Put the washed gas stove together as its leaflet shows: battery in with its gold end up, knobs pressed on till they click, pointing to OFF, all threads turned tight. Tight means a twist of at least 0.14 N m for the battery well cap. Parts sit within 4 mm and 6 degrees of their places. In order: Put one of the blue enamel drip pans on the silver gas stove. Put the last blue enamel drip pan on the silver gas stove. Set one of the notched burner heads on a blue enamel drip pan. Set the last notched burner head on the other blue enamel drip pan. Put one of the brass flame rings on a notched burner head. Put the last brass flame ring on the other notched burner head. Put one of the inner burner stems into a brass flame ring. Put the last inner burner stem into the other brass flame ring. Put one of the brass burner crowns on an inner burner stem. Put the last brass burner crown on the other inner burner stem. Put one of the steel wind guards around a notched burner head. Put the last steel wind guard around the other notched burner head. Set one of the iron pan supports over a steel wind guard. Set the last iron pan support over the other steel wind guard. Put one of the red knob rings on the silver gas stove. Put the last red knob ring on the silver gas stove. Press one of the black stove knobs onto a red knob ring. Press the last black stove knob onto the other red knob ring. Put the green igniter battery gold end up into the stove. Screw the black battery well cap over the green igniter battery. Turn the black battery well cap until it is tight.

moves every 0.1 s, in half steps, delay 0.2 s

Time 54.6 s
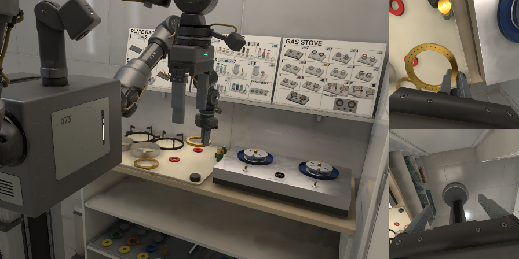C518 R502545402500600500465500406110e429476387 L522627589500600500556500417014e480509581

L619476466499524498500
L618480467500524500500
L619486469502524499500
L619492469502524499500
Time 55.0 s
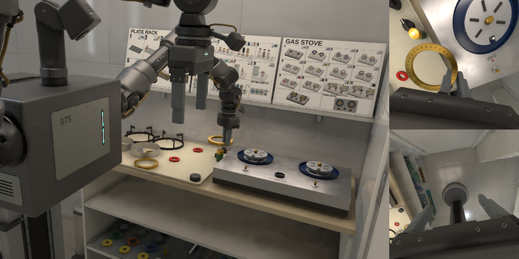C518 R502545402500600500465500406110e429476387 L545623583500600500542499409014e495512573

L610498470502522499500
L600504473502520499500
L572512480501514497500
L542518489501508497500
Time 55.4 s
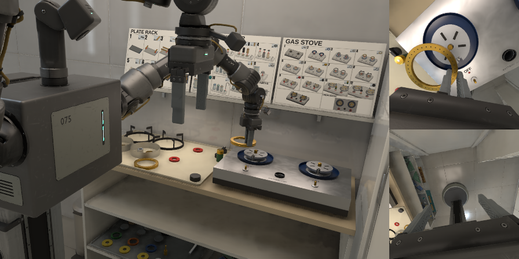C518 R502545402500600500465500406110e429476387 L568622577500600500528500404014e510519561

L517514497
hold
hold
L497496499503500501500
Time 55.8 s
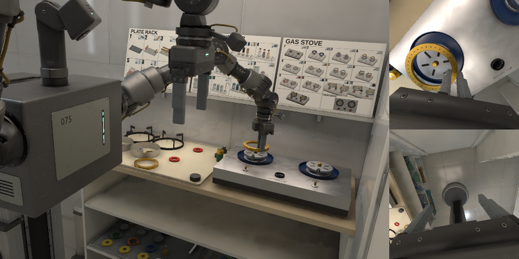C518 R502545402500600500465500406110e429476387 L578625574500600499521499402014e518526556

hold
hold
L501510502
L502522503501500502500
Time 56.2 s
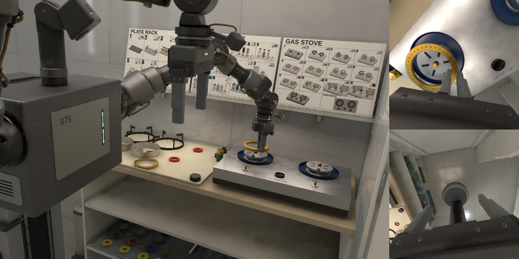C518 R502545402500600500465500406110e429476387 L578625574500600500521500402014e518526556

L501530502
L501528502
L500524500
L500516500
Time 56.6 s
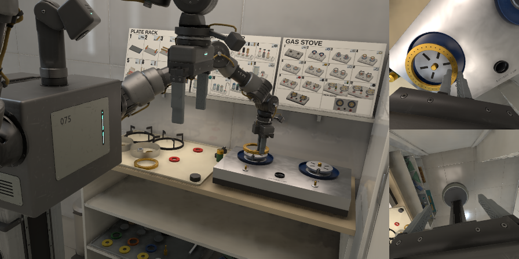C518 R502545402500600500465500406110e429476387 L579630575499600500521500402014e520530556

L499508498
hold
hold
hold
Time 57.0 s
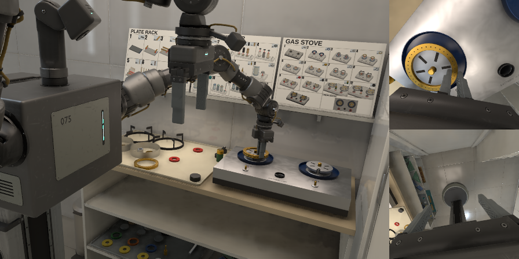C518 R502545402500600500465500406110e429476387 L579633575500600500521500402014e521532556

L498500501500500500510
L498500501500500500508
hold
hold
L499498498
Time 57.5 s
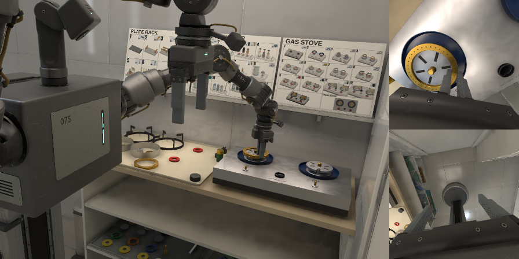C518 R502545402500600500465500406110e429476387 L579633575500600500521500402015e520532556

L499482498
L496466500
L479454503500496500500
L457454509500490500500
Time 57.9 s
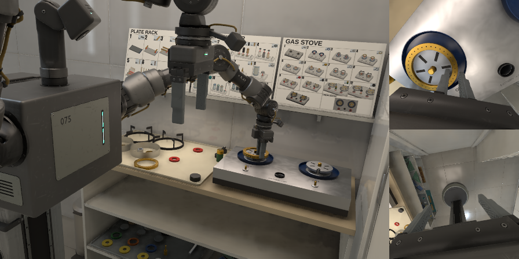C518 R502545402500600500465500406110e429476387 L579633575500600500521500402022e520531556

L424470517500484500500
L396488525500478500500
L381506527500474500500
L376516527499472503500e424468564
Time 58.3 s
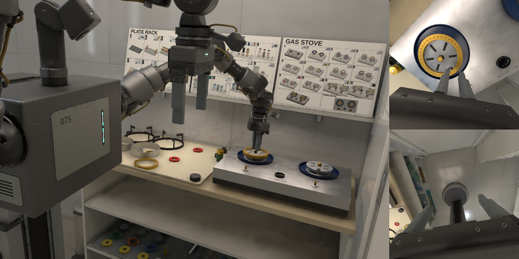C518 R502545402500600500465500406110e429476387 L571625576500600500526500404022e513522560

L378524526499474503500e426478560
R501500497 L379526523501474502500e427484557
L379526523500474500500e423488555
L378526526500474500500
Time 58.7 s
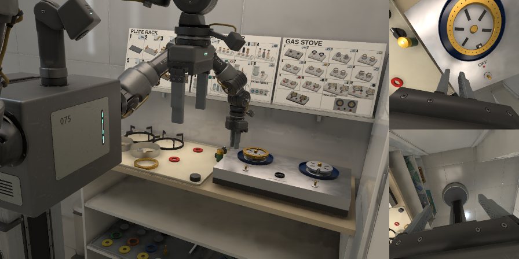C518 R502545402500600500465500406110e429476387 L545628582500600500545500411022e494515575

R498500501 L376528527500474500500
L376528527501474502500
L376526527499472503500
L379526528498472501500e442492523
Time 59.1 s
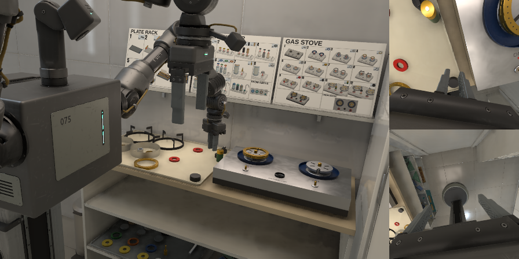C518 R502545402500600500465500406110e429476387 L524632586501600500558500418022e483514583

L379526528500474500500
L379526528501474502500
L378526526501474502500
L378526526500474500500
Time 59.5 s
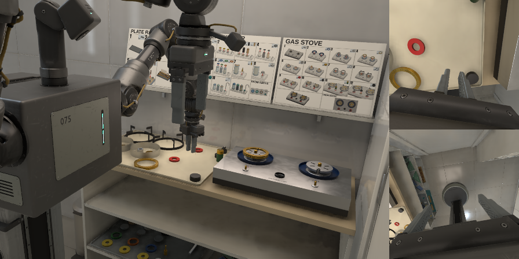C518 R502545402500600500465500406110e429476387 L501638591500600500572500430022e471512588

L380526525500474500500
L379526528500474500500
L379526528500474500500
L379526528501474502500
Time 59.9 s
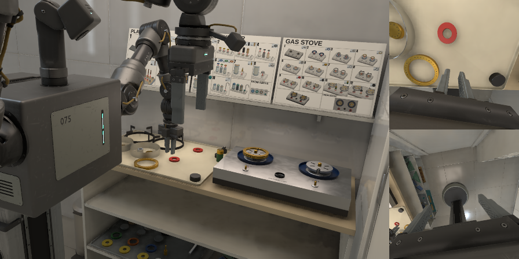C518 R502545402500600500465500406110e429476387 L477643596500600500583500444022e460513591

L380524525501474502500
L387524525501476502500
L411518518500480500500
L440512512500488500500
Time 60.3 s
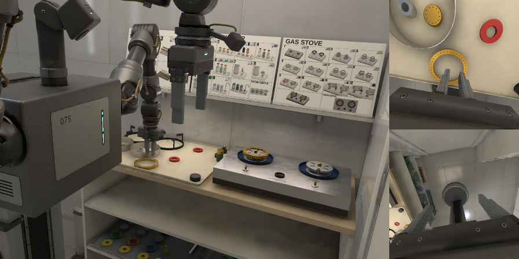C518 R502545402500600500465500406110e429476387 L454648601500600500591500459022e450516595

L469506507500494500500
hold
hold
hold
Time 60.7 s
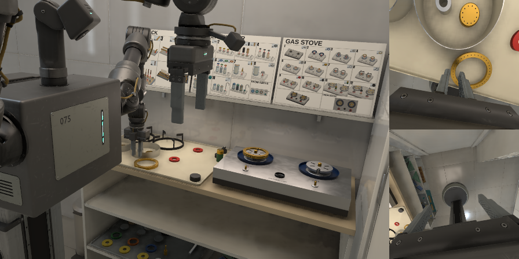C518 R501545402500600500465500406110e429476387 L441651604500600500595500469022e444519597

hold
L499516498
L500530500
L500538500
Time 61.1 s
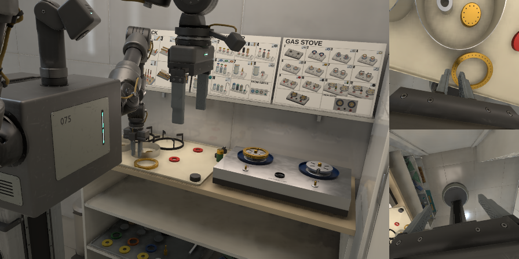C518 R502545402500600500465500406110e429476387 L441651604500600500595500469022e444519597

L501536502
L500522500
hold
hold
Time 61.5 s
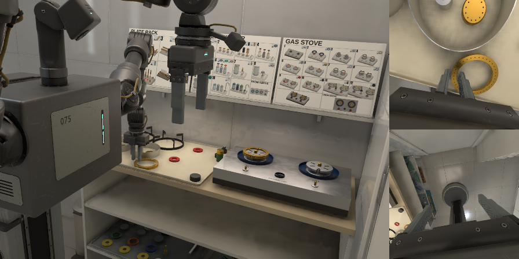C518 R502545402500600500465500406110e429476387 L440658604500600500595500469022e445525600

L499498498500500500479
hold
hold
hold
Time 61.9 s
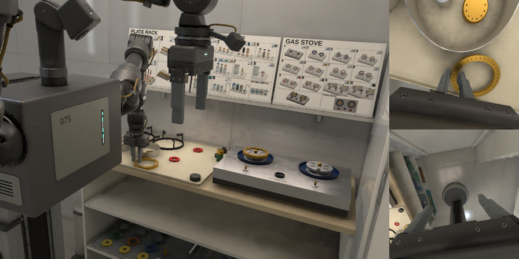C518 R502545402500600500465500406110e429476387 L441659603500600500595500469022e445526601

L498498501
L500484500
L504466500
L522448494
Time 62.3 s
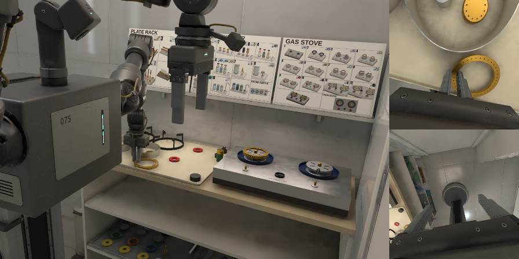C518 R502545402500600500465500406110e429476387 L440658604500600500595500469014e445526601

L545440490
L577444485
L601454482
L615464478
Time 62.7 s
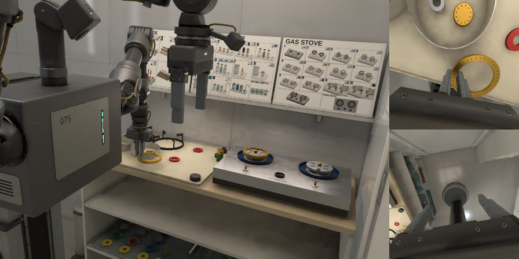C518 R501545402500600500465500406110e429476387 L446649603500600500595500469014e446518597

L619464478
L618464479
L617462477
L615464478
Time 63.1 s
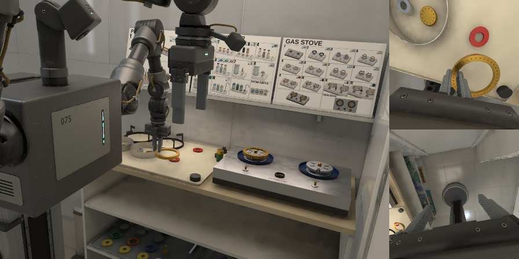C518 R502545402500600500465500406110e429476387 L468642599499600500595501469014e456511591

L619464478
L619464478
L619464478
L617464477
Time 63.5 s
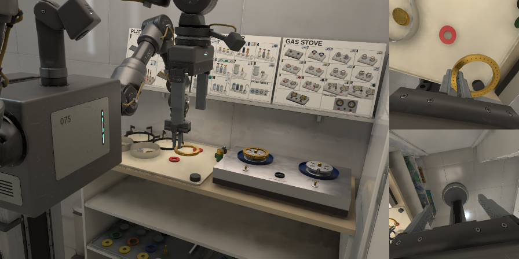C518 R502545402500600500465500406110e429476387 L491635595499600500595501469014e465508587

L617462477
L615462478
L618462479e560504469
L618466479
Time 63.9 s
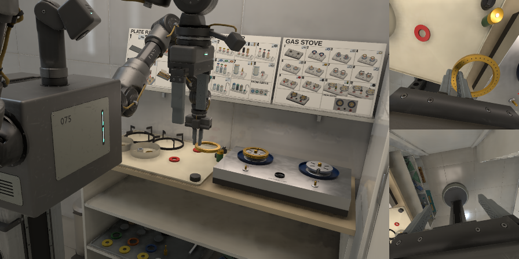C518 R502545402500600500465500406110e429476387 L513628591499600500595501469014e474508583

L619470478
L619480478
L621490477
L621496477
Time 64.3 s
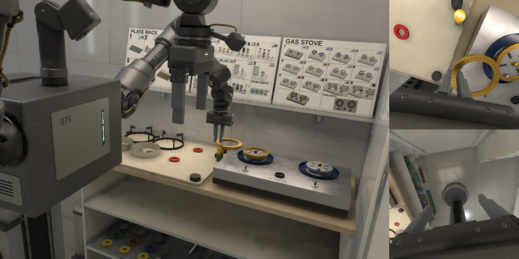C518 R502545402500600500465500406110e429476387 L539622587499600500595501469014e490510575

L621498477
L621498477501500497500
L612500480
L586502484
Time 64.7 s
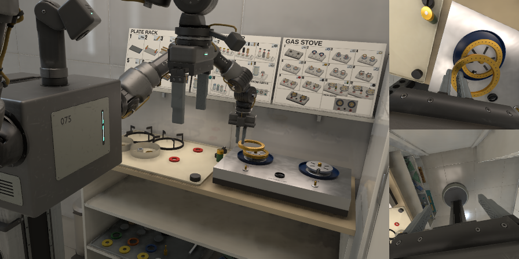C518 R502545402500600500465500406110e429476387 L560622583499600500595501469014e503516569

L557506490
L527504495
hold
hold
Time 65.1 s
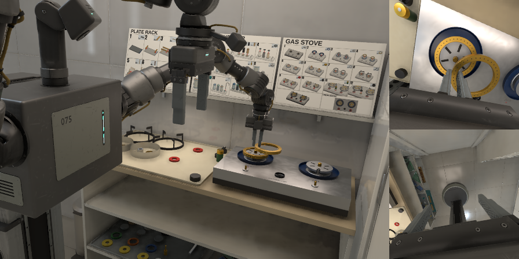C518 R502545402500600500465500406110e429476387 L575624581499600500595501469014e515525560

L498496501
hold
B503500499
B513500499
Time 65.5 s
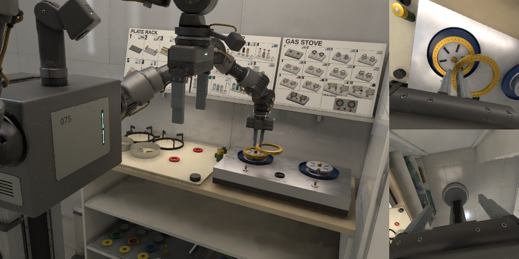C518 R502545402500600500465500406110e429476387 L576624581500600500595500469014e516526560

B528500500
B541500501
B551500500
B559500500
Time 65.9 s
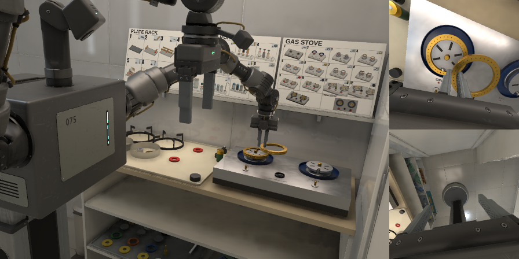C518 R507544400501600500465500406110e434476385 L582623578501600500595499469014e522526558

B562500500
B561500500
B556500500
B547500500
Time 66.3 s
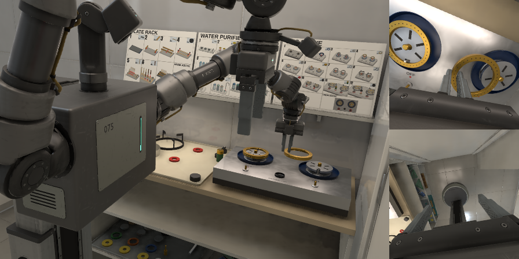C518 R533545390500600500465500406110e456476377 L607624569500600500595500468014e544526549

B536500500
B523500500
hold
hold
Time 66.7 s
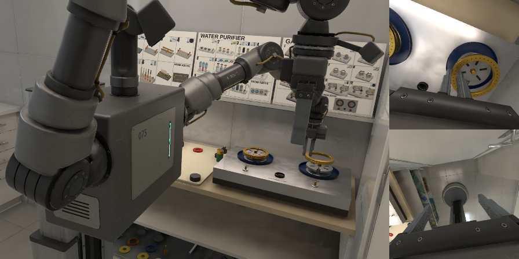C518 R551545383499600500465500406110e475476369 L625624562499600500595501468014e563526542

hold
hold
hold
hold
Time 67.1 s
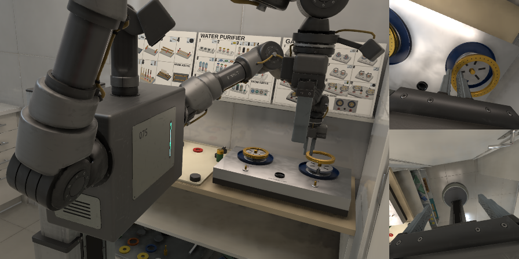C518 R550544384500600500465500406110e478476369 L624623562500600500595500469014e565526541

hold
hold
L497510502
L500526500499500498500
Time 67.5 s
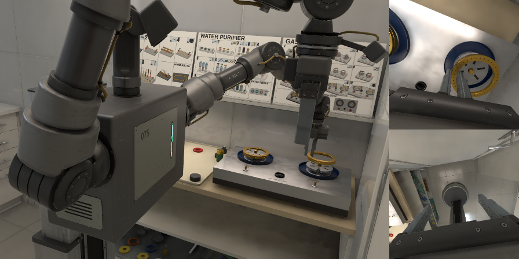C518 R551545383500600500465500406110e478476369 L625624562500600500595500468014e565526541

L501538502499500498500
L503538501
L498532501
L497520499
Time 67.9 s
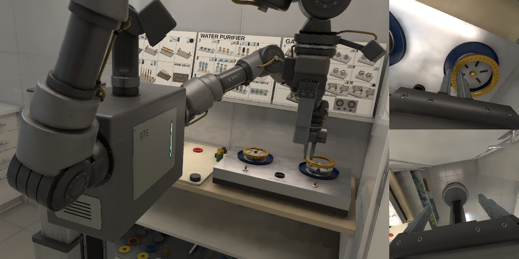C518 R550545383500600500465500406110e477476369 L625629562500600500595500468014e566529542

L499508498
hold
hold
hold
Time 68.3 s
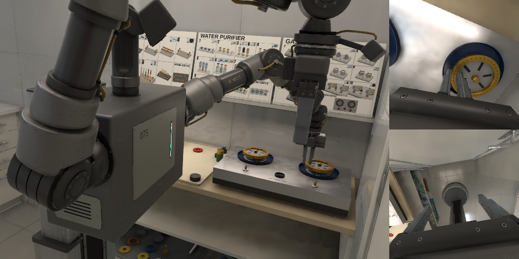C518 R550545384500600500465500406110e477476369 L625633562501600500595499468014e567532543

L500500500499500498510
L500502500500500500507
hold
hold
L500498500
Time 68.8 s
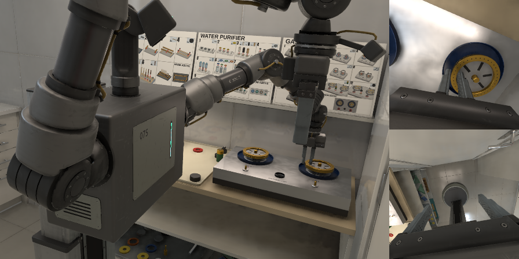C518 R550545383500600500465500406110e477476369 L625633562501600500595499468021e567533543

L498488501
L497472502
L482460506500498500500
L462456514502492499519
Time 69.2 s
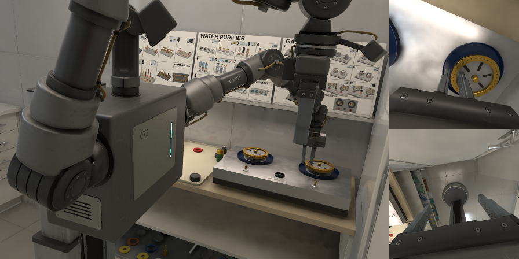C518 R550545384500600500465500406110e477476369 L625632563501600500595499468021e567532543

L433464528502486499500
L406476542503482501500
L388490550503480501500
L382498549503478501500
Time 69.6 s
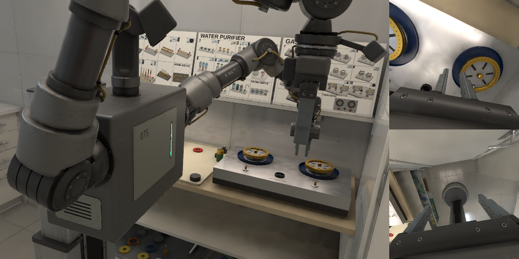C518 R550545383500600500465500406110e478476369 L614624567501600501597499476040e557522549

L384502548503478501500e415470557
L386500547503478501500e416472547
L385498550503478501500
L384498548503478501500
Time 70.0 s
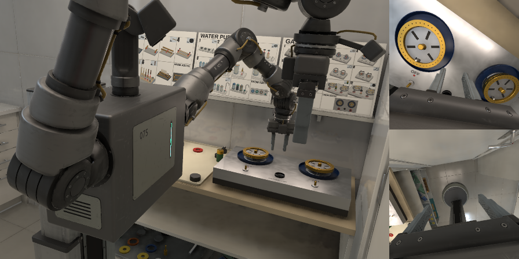C518 R550545384500600500465500406110e478476369 L594624575501600503599499488040e544517559

L384500551504478502500
L384500551504478502500
L385500550504478502500e429476514
L384502548504478502500e432476510
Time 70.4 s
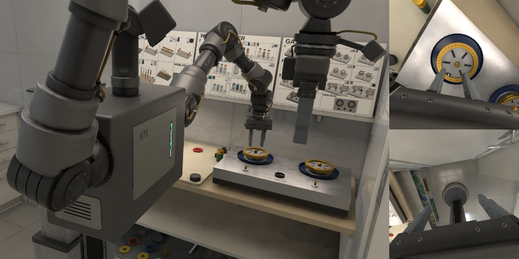C518 R550545384500600500465500406110e477476369 L572624585501600505600499503040e527513567

L384506548504478502500e434482511
L387512549503478501500e437490512
L387518549503480501500
L385522550503478501500
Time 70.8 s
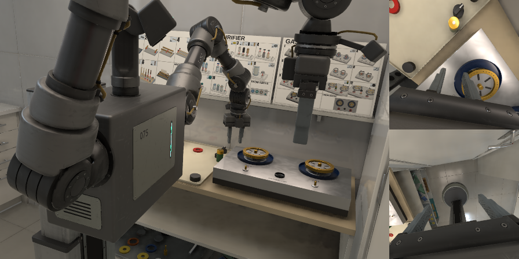C518 R550545383500600500465500406110e478476369 L549625594499600507598500518040e513509569

L387522549504478502500
L387520549504478502500
L384518548504480502500
L386520547503478501500
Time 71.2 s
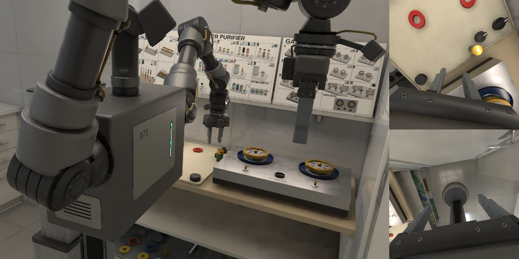C518 R550545384500600500465500406110e477476369 L527629603497600509595500532040e501509572

L387520549504478502500
L387520549504478502500
L387520549504480502500
L389520548504480502500
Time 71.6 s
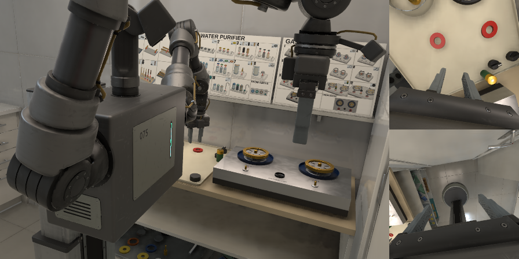C518 R550545383500600500465500406110e477476369 L505633612495599510589500545040e491511574

L387520549504478502500
L384520548504478502500
L386520547504478502500
L386520547504480502500
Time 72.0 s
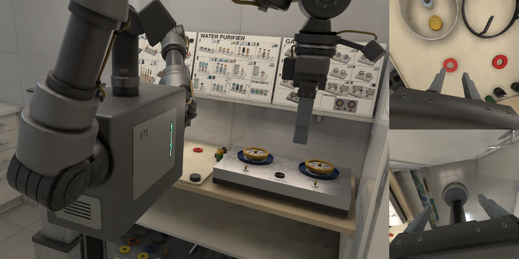C518 R550545383500600500465500406110e477476369 L483638621493599511582500558040e481516576

L387520549502478503500
L389520548502478503500
L389520548502478503500
L392522546504480502500
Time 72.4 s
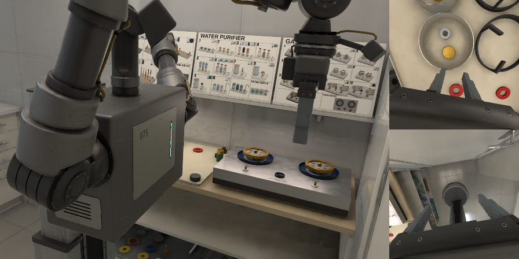C518 R550545383500600500465500406110e477476369 L461642631490599511572500569040e471523579

L410522537504484502500
L436522526501488502500
L464516514501494502500
hold
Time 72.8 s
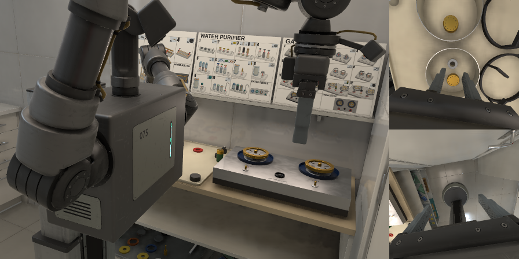C518 R550545384500600500465500406110e477476369 L440647639487599511563500578040e460537581

hold
hold
hold
L502512499
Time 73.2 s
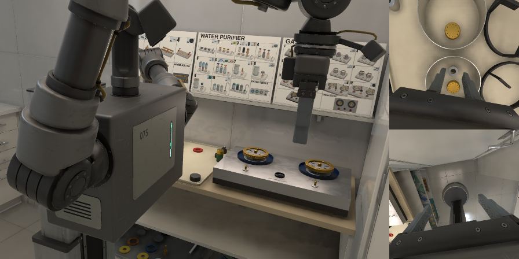C518 R550545383500600500465500406110e477476369 L438648640486598511562500578040e459539581

L503524498
L502542496
L499550498
L500546500500498500500
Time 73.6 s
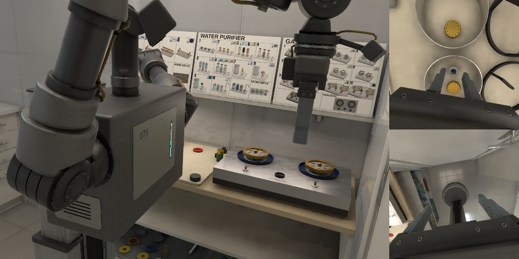C518 R550545383500600500465500406110e477476369 L439651639486598511562500578040e458540581

L500532500
L500516500
hold
hold
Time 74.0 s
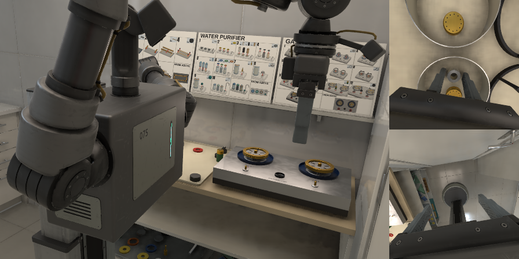C518 R550545384500600500465500406110e477476369 L439659639487599511561500579040e455548582

L500498500500500500479
hold
hold
hold
L500496500500500500490e493500497
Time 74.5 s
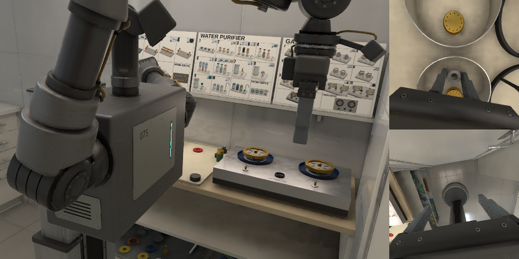C518 R550545383500600500465500406110e477476369 L439659639487599511561500579029e455549582

L500482500500500500490e487494494
L500464500500500500490e483478487
L505438497500502500500
L515424491500506500500
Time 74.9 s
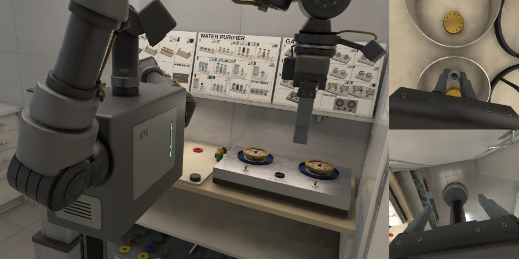C518 R550545384500600500465500406110e477476369 L439658639487599511561500579027e454548581

L548434479500512500500
L578454467500520500500e527428486
L603472458500528500500e540436493
L612478454500530500500
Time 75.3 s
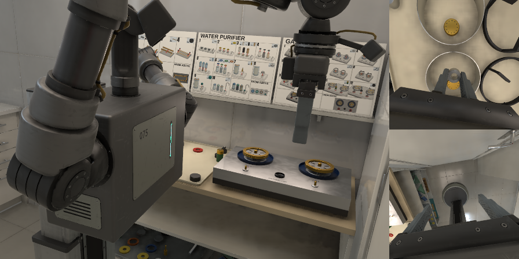C518 R550545383500600500465500406110e477476369 L445644637487598512566500575027e455534578

L618480451499530498500
L618478451499532498500
L616478449499532498500
L618478451499532498500
